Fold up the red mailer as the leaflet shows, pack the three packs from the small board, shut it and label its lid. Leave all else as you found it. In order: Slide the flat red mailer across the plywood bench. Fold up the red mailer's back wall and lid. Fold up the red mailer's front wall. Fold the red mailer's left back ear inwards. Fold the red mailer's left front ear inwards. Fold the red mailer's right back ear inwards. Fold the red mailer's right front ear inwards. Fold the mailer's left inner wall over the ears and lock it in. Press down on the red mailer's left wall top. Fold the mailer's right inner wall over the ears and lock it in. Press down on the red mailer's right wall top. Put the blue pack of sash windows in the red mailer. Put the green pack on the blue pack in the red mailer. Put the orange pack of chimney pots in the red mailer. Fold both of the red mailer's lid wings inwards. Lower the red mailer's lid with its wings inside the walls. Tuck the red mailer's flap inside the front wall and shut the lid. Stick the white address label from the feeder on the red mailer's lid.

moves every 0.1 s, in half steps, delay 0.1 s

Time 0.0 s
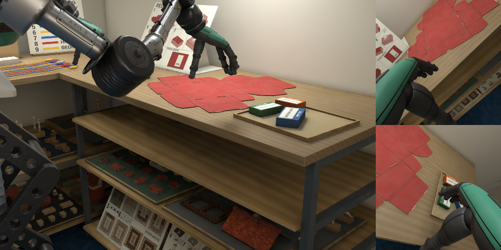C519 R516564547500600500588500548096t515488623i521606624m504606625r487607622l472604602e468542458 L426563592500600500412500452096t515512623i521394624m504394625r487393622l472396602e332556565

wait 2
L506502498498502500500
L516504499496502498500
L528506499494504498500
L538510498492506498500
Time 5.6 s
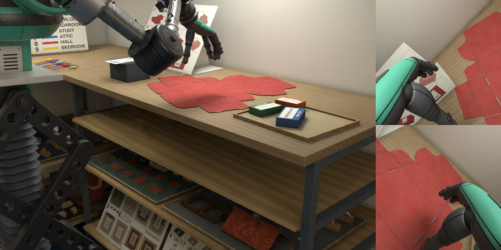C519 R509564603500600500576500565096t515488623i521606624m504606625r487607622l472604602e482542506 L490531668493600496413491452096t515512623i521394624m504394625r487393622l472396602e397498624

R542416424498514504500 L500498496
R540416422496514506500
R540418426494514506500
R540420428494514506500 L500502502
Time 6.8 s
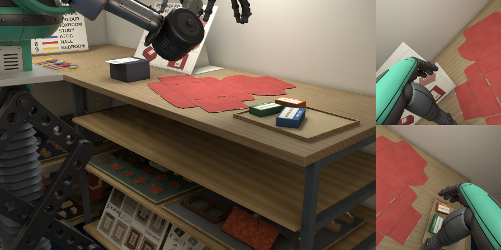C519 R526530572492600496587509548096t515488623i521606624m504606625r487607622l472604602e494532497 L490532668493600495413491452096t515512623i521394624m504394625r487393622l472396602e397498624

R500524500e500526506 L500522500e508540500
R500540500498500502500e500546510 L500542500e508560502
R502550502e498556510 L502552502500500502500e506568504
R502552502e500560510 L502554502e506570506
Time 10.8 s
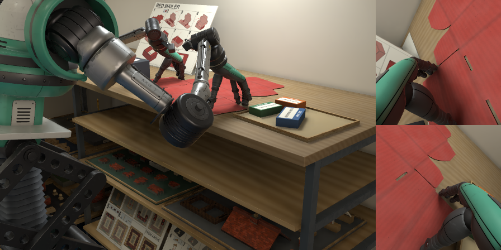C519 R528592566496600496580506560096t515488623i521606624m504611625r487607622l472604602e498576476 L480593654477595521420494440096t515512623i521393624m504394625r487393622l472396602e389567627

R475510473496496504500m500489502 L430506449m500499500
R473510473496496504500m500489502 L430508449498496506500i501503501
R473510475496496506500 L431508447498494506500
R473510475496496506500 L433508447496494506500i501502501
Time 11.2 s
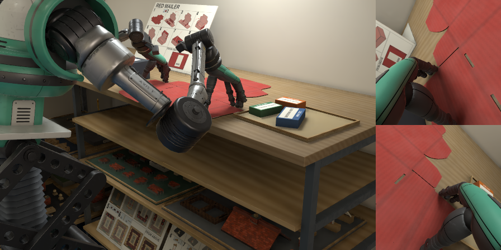C519 R523592561496600496578506563096t515488623i521607624m504608625r487607622l472604602e497576470 L466593644476595521422494438096t515512623i521395625m504394625r487393622l472396602e378570627

R475510477496496506500 L438508451496496506500e458504502
R477510479496496506500m500490502 L446508457i502502501
R481510483i500499500 L458506468496498506500
R485510487 L471506477i502506502
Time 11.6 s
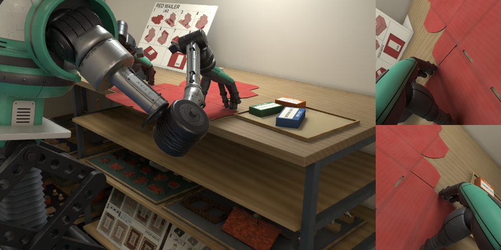C519 R518592557496600496576506565096t515488623i521606624m504607625r487607622l472604602e495576464 L454593634475595520424494436096t515512623i521392623m504393625r487393622l472396602e368572628

R490510492 L483506487
hold
R496510496 L496506498i501509503
hold
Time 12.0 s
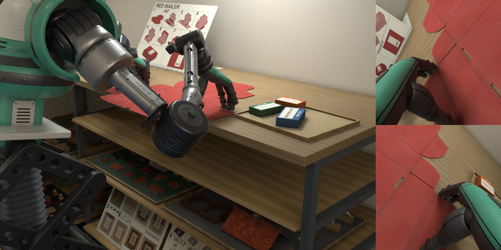C519 R517592555496600496576506565096t515488623i521606624m504607625r487607622l472604602e495576463 L450593631475595519424493435096t515512623i521390623m504393625r487393622l472396602e366572627

R498504498m500490503 L498502498i501510504
R502474500498498508500 L498472496498502504500i502511504
R508444504502498510500 L498444490496510502500
R521444513513498515500m500501499 L497448472492526496500i500501500
R531466518525498519500m500507498e500498498 L492476452488542491500i499495498
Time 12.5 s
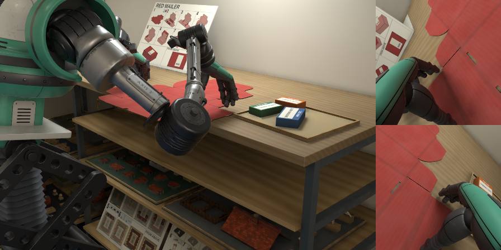C519 R517586555493600496575508566096t515488623i521606624m504597628r487607622l472604602e497575465 L450588630475595519422492437096t515512623i523400626m504393625r487393622l472396602e367571628

R537484520531496524500m500508498 L489496439487552489500i498493498
R539490520533496526500 L489500433487558487500i499493498
R539494522535496526500m500503499 L489504433485558487500
R541494522535496524500 L491504435485558487500
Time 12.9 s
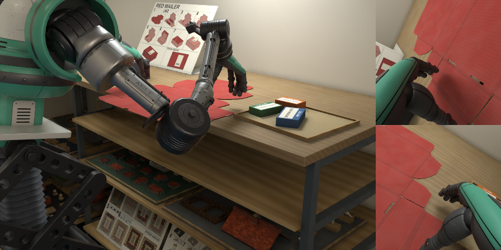C519 R524581560476596516571507570096t515488623i521606624m504605626r487607622l472604602e496576465 L449585618489598517405494469096t515512623i521397625m504393625r487393622l472396602e358570628

R539494524535496524500 L491504435485558487500
R539494524535496526500 L489504435485558485500
R539496524533496526500 L489504437485558485500
R539494524533496524500 L491504437485556487500
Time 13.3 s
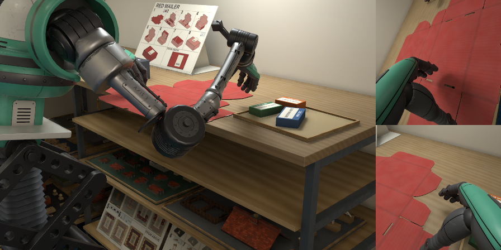C519 R532579566458583537568501573096t515488623i521606624m504606625r487607622l472604602e493580469 L448585604504600508401503511096t515512623i521395624m504393625r487393622l472396602e346567626

R539496524533496524500 L493504438485556487500
R539496524535496526500 L493506438485558487500
R539496524535496526500 L493506438485558487500
R537496522531496522500 L493506442485554487500
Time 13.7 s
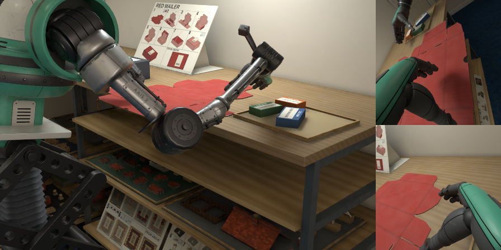C519 R540578572443562553566496575096t515488623i521606624m504607625r487607622l472604602e493582477 L446586590514599494415515550096t515512623i521395624m504393625r487393622l472396602e342567625

R521498515519498513500 L496502464490534492500
hold
L498500498498502500500
hold
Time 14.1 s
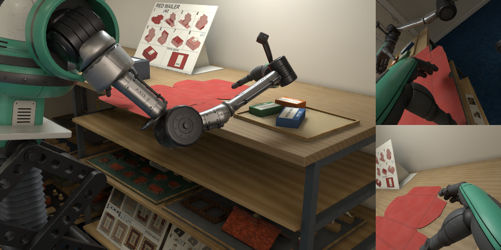C519 R544577576436547561565491576096t515488623i521606624m504607625r487607622l472604602e493582484 L446587581517597484431524569096t515512623i521395624m504393625r487393622l472396602e344570623

hold
Li500499500
Lt517491502i501493497m500497500
R500500500 Lt548461497i502480490m500484497r499493498l499498499
Lt559431479i504470481m500474493r498479491l496494496
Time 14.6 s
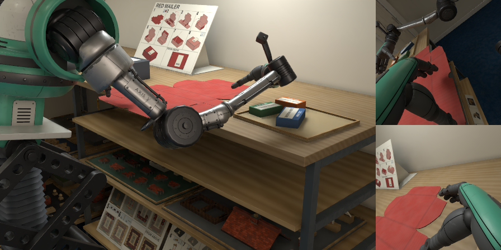C519 R544577575436547561565491576096t515488623i521606624m504607625r487607622l472604602e493582484 L446587581517597483431524568096t519511624i521394624m504393625r487393622l472396602e344570623

Lt537413460i505468474m501466485r497474486l492488490
Lt495420455i504481483m501475485r496473481l491486488
Lt477450470l492487487
Li501495494m500491491r498491491
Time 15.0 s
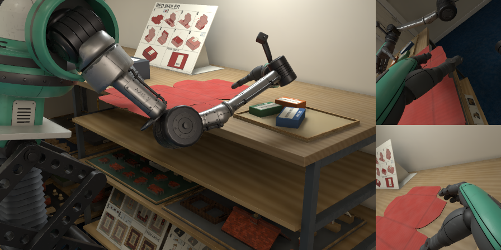C519 R544577575436547561565491576096t515488623i521606624m504607625r487607622l472604602e493582484 L446587581517597483431524568046t577419587i526361602m504356612r484365607l465386595e344570623

Lt490494497i500497496m500493493r499496495
L500506498l499498497
L500540498t498499500i500497497r500499499
L500576500
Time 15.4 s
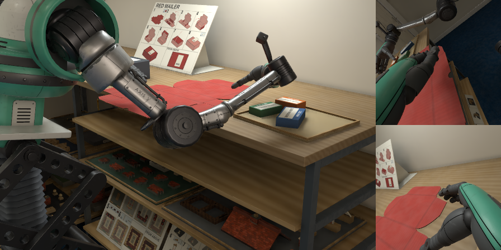C519 R544577575436547561565491576096t515488623i521606624m504607625r487607622l472604602e493582484 L446587581517597483431524568029t556397575i526359601m505347602r482355597l460379587e344570623

L500584500504500494500
L500574502511500487500i500498497
L502556504519500479500t501500500i500498497
L504542504523500475500
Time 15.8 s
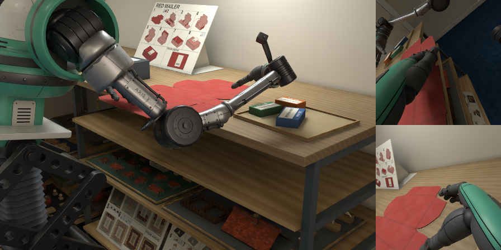C519 R544577576436547561565491576096t515488623i521606624m504607625r487607622l472604602e493582484 L446603582521597486432525569030t555396575i526357598m505346602r482355598l460379588e339573619

L508532504525500473500i500499498
L510528506525500471500m500501501
L510524508525500471500i501498498
L509522510525500471500i501498497
